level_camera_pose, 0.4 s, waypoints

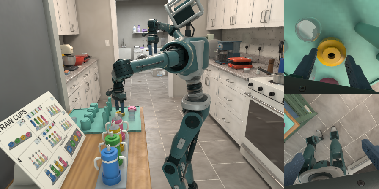R 79 151 1527, 0 100 0, 39 0 92, 110. L -162 475 1190, 0 100 0, -61 0 79, 54. Base. Camera 522, -1 30 95, 100 3 0
R520538632500600500539500592110 L460619548500600500439500579054 B500500500

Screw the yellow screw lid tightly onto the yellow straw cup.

L460621548500600500439500579054
